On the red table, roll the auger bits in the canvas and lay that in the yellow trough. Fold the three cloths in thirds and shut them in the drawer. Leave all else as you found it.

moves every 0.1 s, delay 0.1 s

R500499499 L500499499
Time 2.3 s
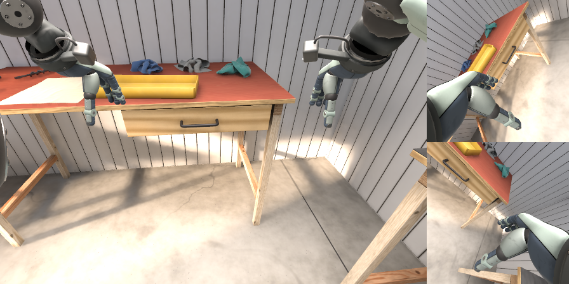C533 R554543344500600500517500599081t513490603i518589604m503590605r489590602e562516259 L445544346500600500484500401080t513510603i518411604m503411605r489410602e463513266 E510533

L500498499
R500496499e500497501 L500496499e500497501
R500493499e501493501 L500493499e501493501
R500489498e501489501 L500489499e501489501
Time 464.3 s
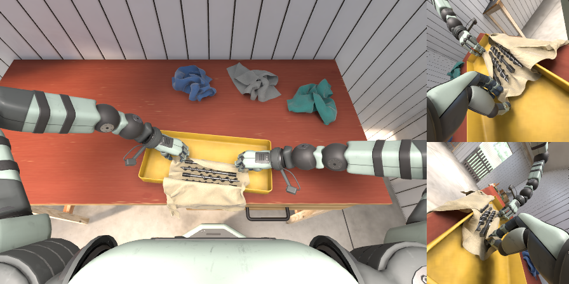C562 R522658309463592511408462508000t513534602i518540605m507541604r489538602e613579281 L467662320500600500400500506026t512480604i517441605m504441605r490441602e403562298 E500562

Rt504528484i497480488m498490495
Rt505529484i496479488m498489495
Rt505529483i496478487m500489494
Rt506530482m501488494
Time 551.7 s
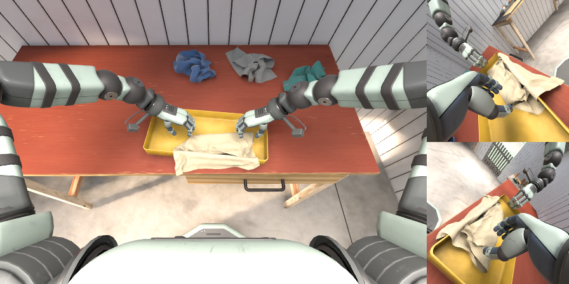C562 R530645333492599492400492505048t512509605i517572605m504568606r489566602e591552298 L473645335508599491400509503036t513485604i517436605m504436605r489436602e409555300 E500562

Rt500466484m500539486r500537489
Rt500478486i500518489r501528489
Rt500490491m500514491r501516492
Rt501496496r500510494
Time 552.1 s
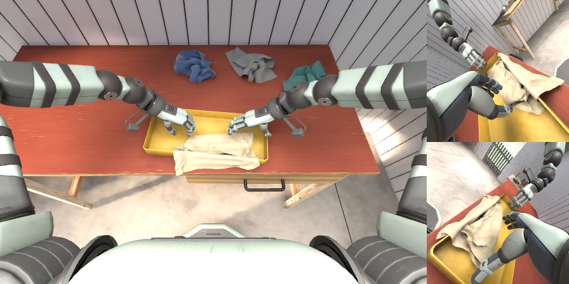C562 R530645333492599492400492505081t512471591i517607592m503608593r490604593e591552298 L473645335508599491400509503036t513485604i517436605m504436605r489436602e409556300 E500562

hold
R499499499500502500500t500503503i500497503m500495504r500499501 L499500499
R497498499500506499500i500499501m500499501r500496503 L498500499
R494497498501510498500t500511507i500494504m500496502 L497499499500500499500
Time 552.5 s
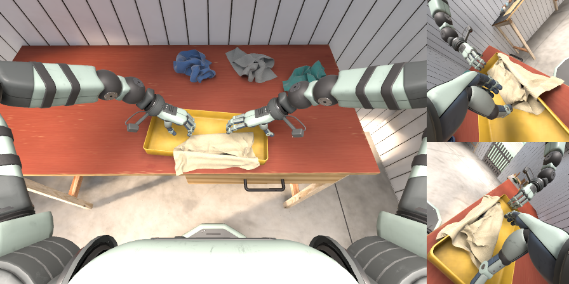C562 R529645333491599492401492507081t513470591i517608591m503609593r490609590e592551298 L473646335508599491400509503036t513485604i517436605m504436605r489436602e409556300 E500562

R492496498501514497500t500501500i500498501m500498501 L495499499
R491496498501516496500t500502501i500498501m500498501 L494499499500500499500
R491496498501517496500t500511506i500492504m500495502 L494499499
R490496498501517497500t500498500i500500501m500499501 L495499500500500499500
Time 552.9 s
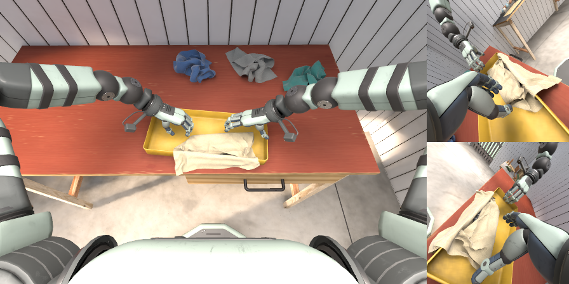C562 R526644333495600494404497527081t513475594i517605593m504606594r490606592e592549297 L471645335510599491401510503036t513485604i517436605m504436605r489436602e408556299 E500562

R491496498501517497500t500504503i500497502m500498501 L495499500
R490497497500517497500t501515506i500492504m500494503 L495500499500500499500
R490498497500517496500t500496497i500502499m500501500 L495499499
R490498498500517496500 L494499499500499499500
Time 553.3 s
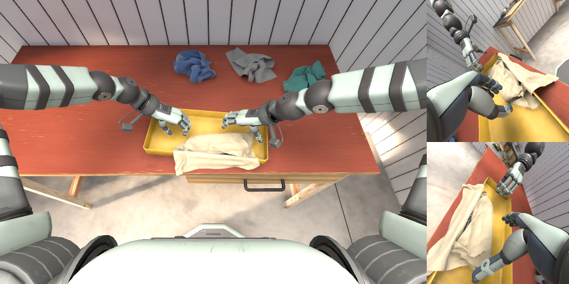C562 R522643332498600495413501549081t513485600i517598597m504601596r490606592e589546297 L469645335511599491401511503036t513485604i517436605m504436605r489436602e406556299 E500562

R490498498500517497500 L494499500
R490499498500517498500 L495500500500500499500
R489500498500517498500 L495499500
R489501498499516498500 L495499499500500499500
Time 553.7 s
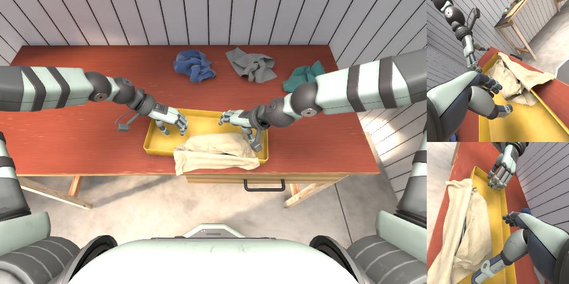C562 R518642332501600495428504569081t512474593i517605594m504605595r490606592e582543300 L467645336512599491401513503036t513485604i517436605m504436605r489436602e405557298 E500562

R489501498498517498500e477499509 L495499500
R489502497498517498500 L495499499500500499500
R489503497498517498500 L495499499500500499500
R489504498498517499500 L495499499500500499500
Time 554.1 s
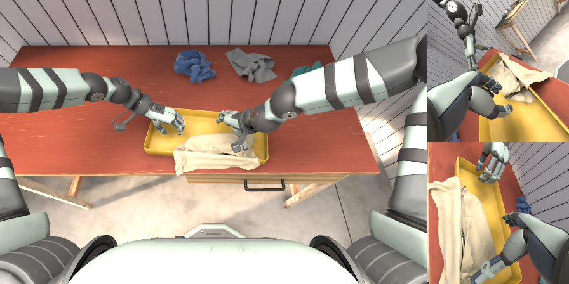C562 R514643331503600492447508584081t512474593i517605594m504605595r490606592e571543304 L465645336514599491401514503036t513485604i517436605m504436605r489436602e404557297 E500562

R490504499498517499500 L495499500500500499500
R490505498498517499500 L495499500500500499500
R490505497498517499500 L495499499500500499500
R489505497497518499500 L495500499500500499500
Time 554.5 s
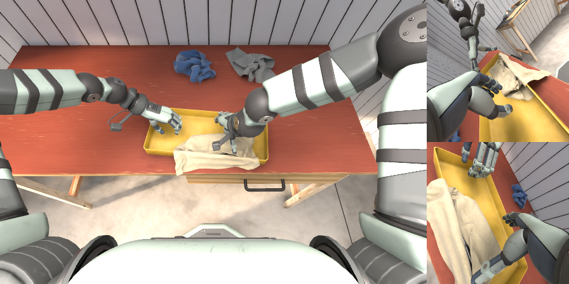C562 R510645331503599489469512594081t512474593i517605594m504605595r490606592e559543306 L463645336515598491401516503036t513485604i517436605m504436605r489436602e403557296 E500562

R489505498497518499500 L496499500
R490505498498517499500 L496499500500499499500
R491504498498515500500 L496499500
R493503498498512500500 L497499499500500499500
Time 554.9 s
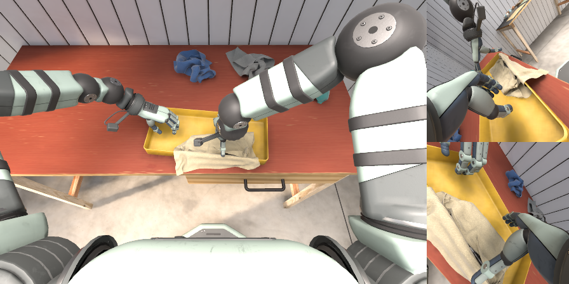C562 R505648330501599485493515599081t512474593i517605594m504605595r490606592e548545307 L461645337517598491401517502036t513485604i517436605m504436605r489436602e402558295 E500562

R495502499499509500500 L499499499
R498502498499506500500 L500499499
R500501498500503500500
hold
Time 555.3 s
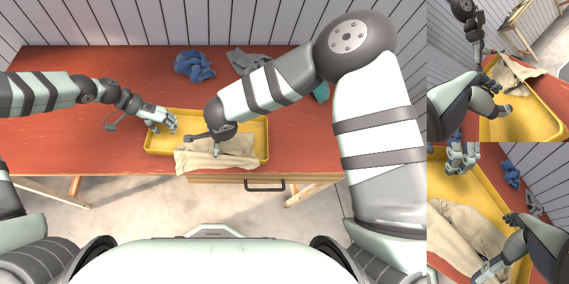C562 R503649330499598483505517598081t512474593i517605594m504605595r490606592e545546307 L460645337518598490402518502036t513485604i517436605m504436605r489436602e401558295 E500562

R501499499
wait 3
L502499498
hold
hold
